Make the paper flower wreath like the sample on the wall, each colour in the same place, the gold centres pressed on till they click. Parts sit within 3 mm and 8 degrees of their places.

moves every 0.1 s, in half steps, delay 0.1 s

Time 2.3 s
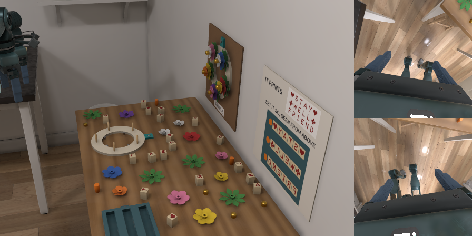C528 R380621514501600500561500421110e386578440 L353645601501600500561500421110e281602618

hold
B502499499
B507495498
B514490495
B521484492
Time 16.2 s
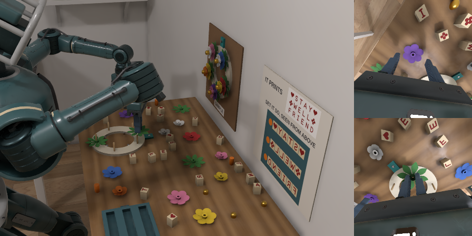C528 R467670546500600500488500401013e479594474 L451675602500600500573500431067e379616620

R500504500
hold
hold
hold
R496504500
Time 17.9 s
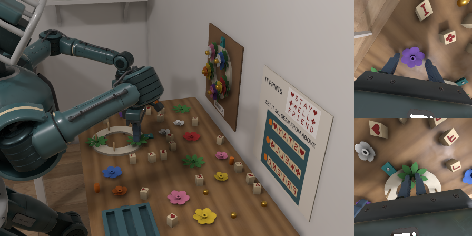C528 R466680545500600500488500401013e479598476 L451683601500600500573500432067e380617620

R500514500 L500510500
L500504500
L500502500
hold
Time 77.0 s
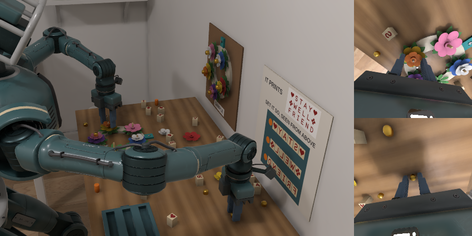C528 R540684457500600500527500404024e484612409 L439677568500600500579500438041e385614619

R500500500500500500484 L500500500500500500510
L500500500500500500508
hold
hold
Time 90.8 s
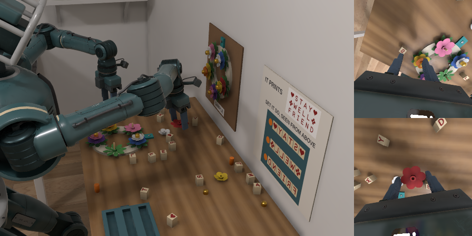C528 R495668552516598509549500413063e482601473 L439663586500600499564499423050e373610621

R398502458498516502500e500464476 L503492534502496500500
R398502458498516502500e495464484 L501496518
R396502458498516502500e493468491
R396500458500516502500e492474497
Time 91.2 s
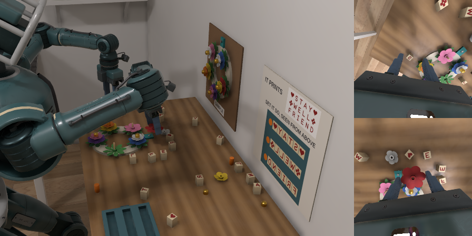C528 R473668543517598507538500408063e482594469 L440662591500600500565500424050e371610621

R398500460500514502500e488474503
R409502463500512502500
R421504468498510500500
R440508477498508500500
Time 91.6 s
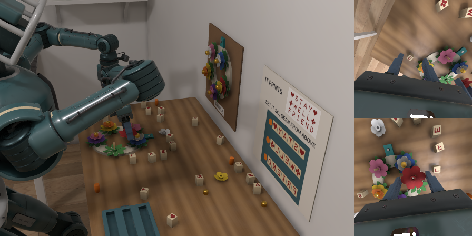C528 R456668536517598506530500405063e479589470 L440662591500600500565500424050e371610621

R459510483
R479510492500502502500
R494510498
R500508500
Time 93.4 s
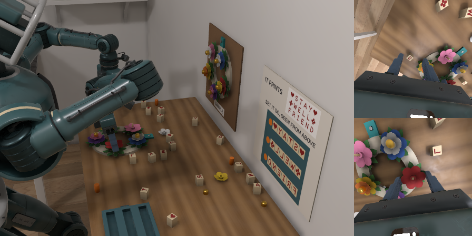C528 R448678533517599505527500404063e479593474 L440662591500600500565500424050e371610621

R500510500
hold
hold
R500498500
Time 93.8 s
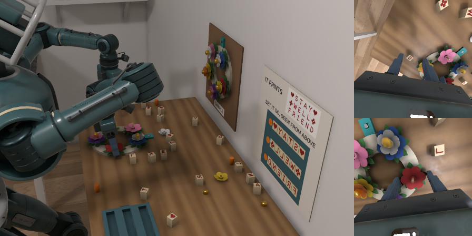C528 R448680533517599505527500404070e479594474 L440662591500600500565500424050e371610621

R500488500
R502474500
R508456497500502500500e497472482
R521446492500506502479
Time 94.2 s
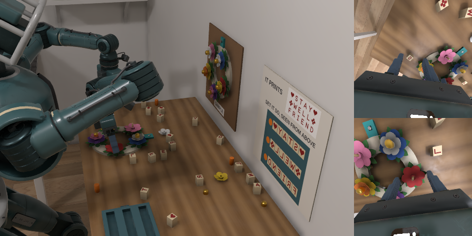C528 R449674533517598505527500404070e479591472 L440662591500600500565500424050e371610621

R553456480500510504500
R584476467500514504500
R599492462500518504500
R601500462498520506500
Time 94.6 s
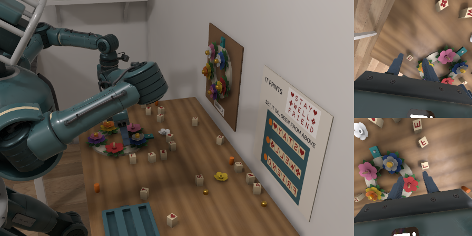C528 R465668527514599504517501401049e483590458 L440662591500600500565500424050e371610621

R599502462498520506500
R599502460500522506500
R599500460500522506500e510510445
R599500462500522504500
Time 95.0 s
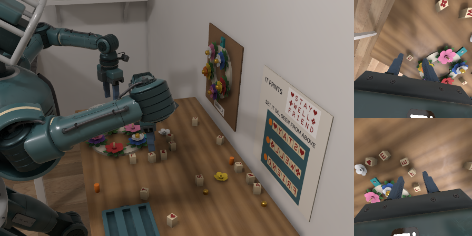C528 R486668518509600502501501400049e487593445 L440662591500600500565500424050e371610621

R601500464500522504500
R601500460498522506500 L500500500
R599500460498522506500
R599500462500520504500
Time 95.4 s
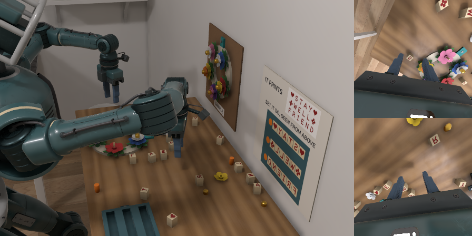C528 R508668510505600500484501401049e488597438 L440662591500600500565500424050e371610621

R599500462500520504500
R597502464500518504500
R588508467500516504500
R572516472500512502500
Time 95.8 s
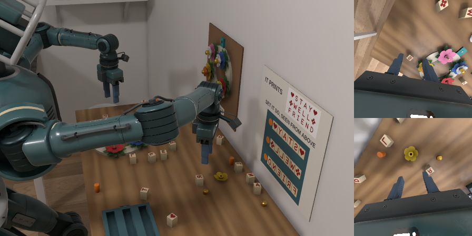C528 R529669502501600500471500404049e490603438 L440662591500600500565500424050e371610621

R547524482500508500500
R523528492500506500500
R510522497
R502514500
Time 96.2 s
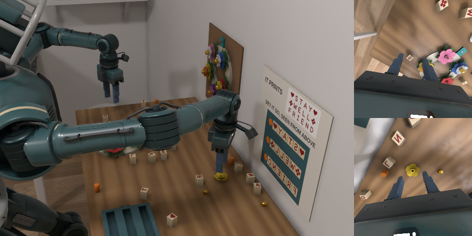C528 R535674499500600500466500406049e490607440 L440662591500600500565500424050e371610621

R500506500
R500504500
hold
hold
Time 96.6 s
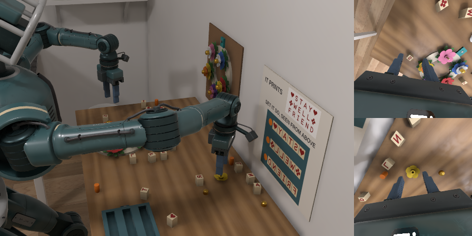C528 R535675499500600500466500406049e491607440 L440662591500600500565500424050e371610621

hold
R500512502
R500524502
R500536500e503510508
R500536500
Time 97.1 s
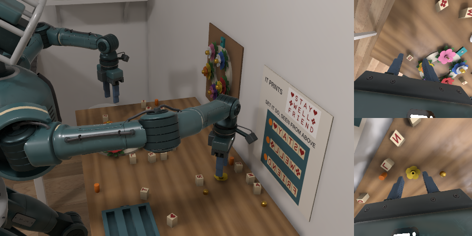C528 R535680499500600500466500406049e491609440 L440662591500600500565500424050e371610621

R500528500
R500518500
hold
hold
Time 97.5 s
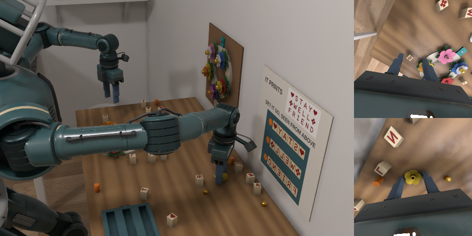C528 R535684499500600500466500406049e491611441 L440662591500600500565500424050e371610621

R500500500500500500488
hold
hold
hold
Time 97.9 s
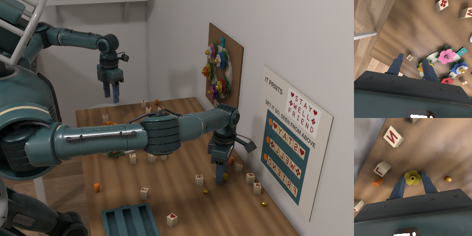C528 R535684499500600500466500406041e491611441 L440662591500600500565500424050e371610621

R500498500
R500490500
R498476502
R494454502500498500500
R486436505500494500500
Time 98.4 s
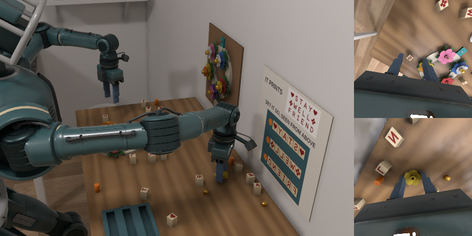C528 R535679500500600500467500406041e491608440 L440662591500600500565500424050e371610621

R459438515500488500500
R428452528498484500500
R409472535498482502500
R403490538500480502500
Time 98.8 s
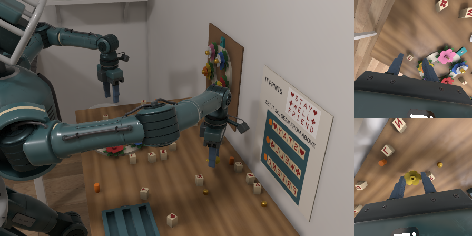C528 R524668504501600500476500403041e489601438 L440662591500600500565500424050e371610621

R401500538500480502500e494480504
R399500538500480500500e493476515
R399500538500478502500
R399500538500478502500
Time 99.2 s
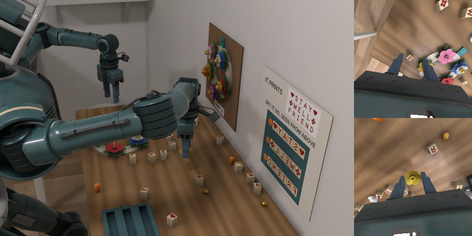C528 R503668512501600500491500400041e488597440 L440662591500600500565500424050e371610621

R399500538500478502500
R399500538500478500500
R401500538500478500500
R401500540500480502500
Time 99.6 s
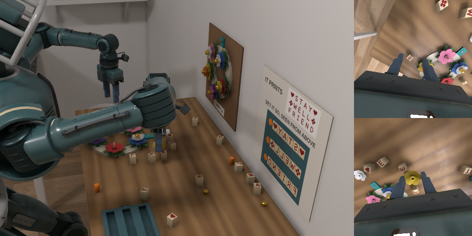C528 R481668520501600499507499400041e487595449 L440662591500600500565500424050e371610621

R401500540500480502500e487486557
R401500538500482500500
R410500533500484500500
R424504528500488502500
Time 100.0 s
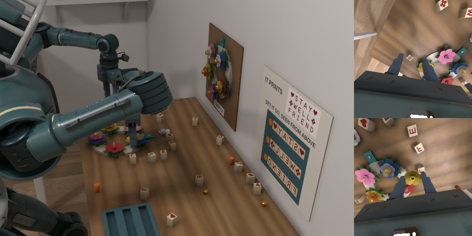C528 R457668529501600499523499403041e483592462 L440662591500600500565500424050e371610621

R443506521502492502500
R463510515502494500500
R481510508500496500500
R492510503
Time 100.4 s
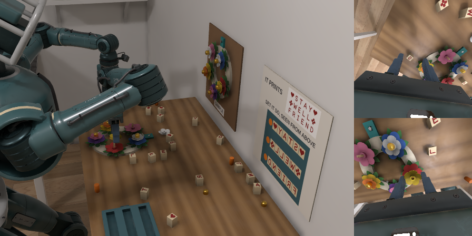C528 R448670533500600500528500404041e481593469 L440662591500600500565500424050e371610621

hold
R502502500
hold
hold
hold
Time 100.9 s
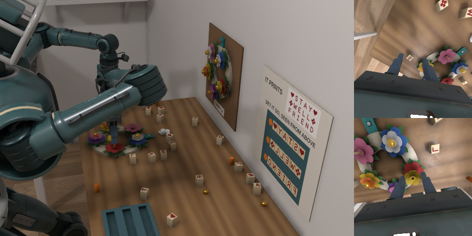C528 R448671533500600500528500404041e481593469 L440662591500600500565500424050e371610621

R502504500
R502508500
R502510498
R500510498
R500512500
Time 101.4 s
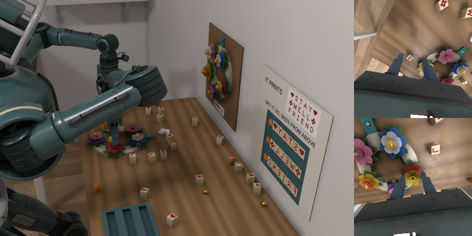C528 R448672532500600500528500404041e482594469 L440662591500600500565500424050e371610621

R500514502
R500516500
R500518500
R500516500
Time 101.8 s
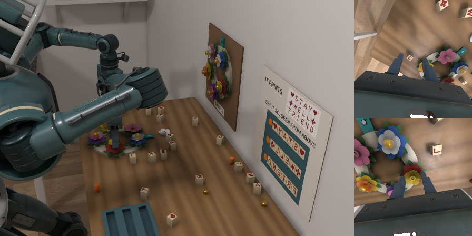C528 R448675533500600500528500404041e482596470 L440662591500600500565500424050e371610621

R500512500500500500510
R500506500500500500508
hold
hold
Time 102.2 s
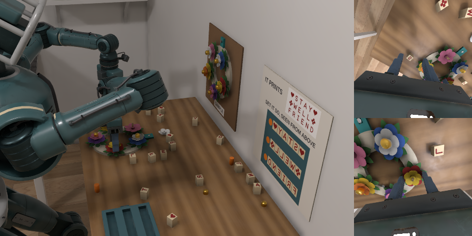C528 R448678533500600500528500404049e482597470 L440662591500600500565500424050e371610621

R500498500
R500488500
R502476498
R513462491500508500500e500474478
R530456479500518500476e503470462
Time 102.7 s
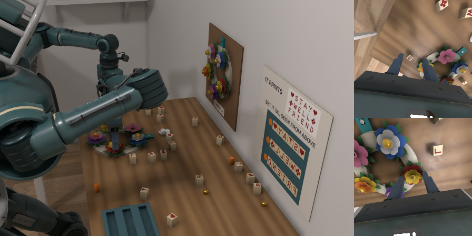C528 R449673532500600500526500403049e482594468 L440662591500600500565500424050e371610621

R553466464500526500500e513478439
R572484448500532500500
R580496443500538500500
R576500446500538500500
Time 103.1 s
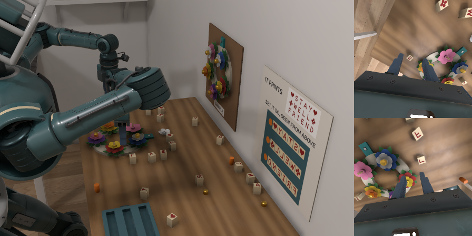C528 R463668522500600500503500400025e485591453 L440662591500600500565500424050e371610621

R572500450500536500500
R570500452498536500500
R569500454498536500500e500498446
R566500453500538500500
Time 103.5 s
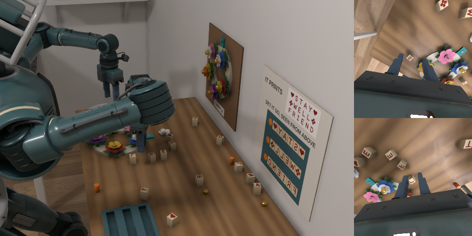C528 R477668513500600500479500402025e487592439 L440662591500600500565500424050e371610621

R566500453500538498500
R567500454500538498500
R567500454500536500500
R568500452500536500500
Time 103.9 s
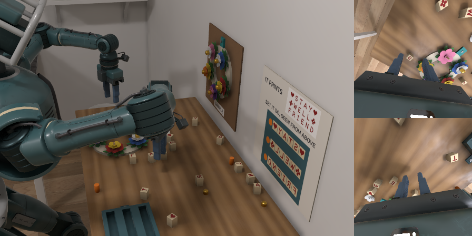C528 R493668502500600501450500414025e486594428 L440662591500600500565500424050e371610621

R568502450498536500500
R570500450498538500500e496506470
R574500450500538500500e494502472
R576502448500536498500
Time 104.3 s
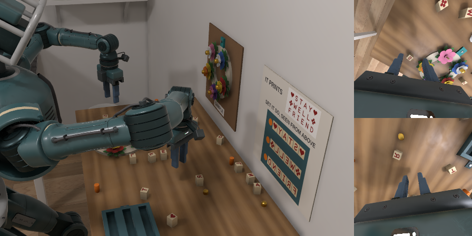C528 R506668492499600500430500429025e485595421 L440662591500600500565500424050e371610621

R572508450500532498500
R563516457500526500500
R540526471498520500500
R521530484498514498500
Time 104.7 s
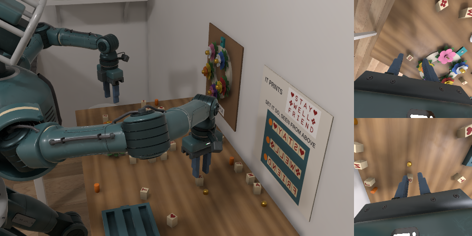C528 R521670482499600500416500446025e485599418 L440662591500600500565500424050e371610621

R508522495
R504512500
R500506500
hold
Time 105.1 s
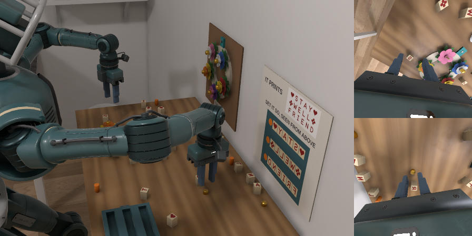C528 R523675481500600500414500450025e486600418 L440662591500600500565500424050e371610621

hold
hold
hold
R500512500
R500526500
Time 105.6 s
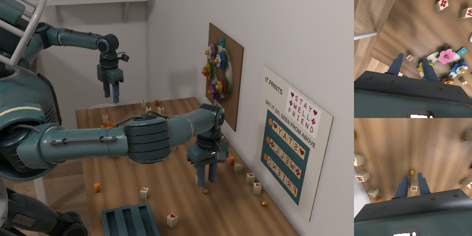C528 R522676481500600500414500449025e486600418 L440662591500600500565500424050e371610621

R500536500
R500536502
R500530500
R500518500
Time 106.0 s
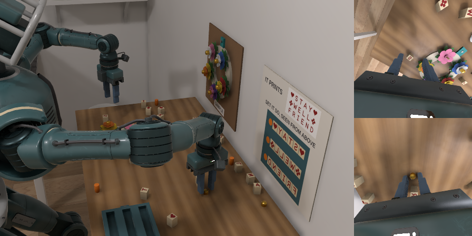C528 R522683481500600500414500449025e487604419 L440662591500600500565500424050e371610621

R500508500
hold
hold
R500500500500500500484
hold
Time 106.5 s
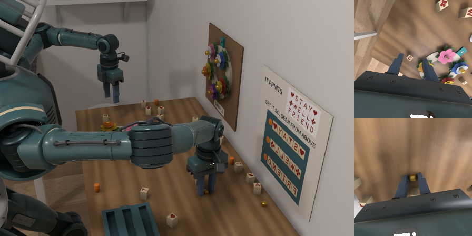C528 R522684481500600500414500449024e487604419 L440662591500600500565500424050e371610621

hold
hold
R500498500
R500490500500500500494
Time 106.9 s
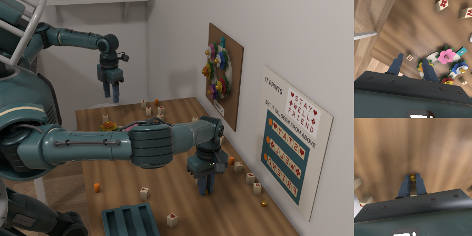C528 R522684481500600500414500449015e487604419 L440662591500600500565500424050e371610621

R498476500500500500504
R496454502500498502500e494476496
R491438509500494502500e492468499
R468438525500490500500
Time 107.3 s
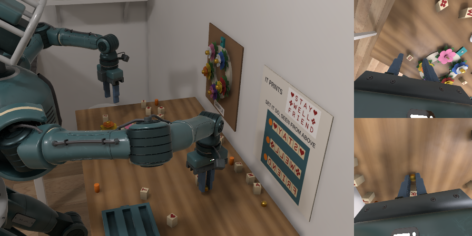C528 R521675482500600500415500448015e486600419 L440662591500600500565500424050e371610621

R441450543500488500500
R424470554500484500500
R416490557500484500500
R414500559500484500500
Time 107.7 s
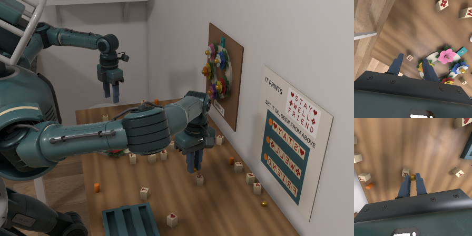C528 R506668492501600500421500439015e485595422 L440662591500600500565500424050e371610621

R415500561500482502500e504482546
R415500561500482502500e502480552
R414500559500482500500e501482556
R414500559502482500500
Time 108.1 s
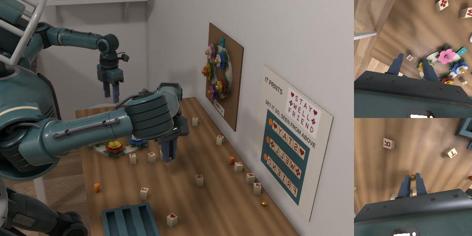C528 R490668504500600499428500430015e486591433 L440662591500600500565500424050e371610621

R414500559502482502500
R414500559500482502500
R415500561500482500500
R414500559500482500500e486488577
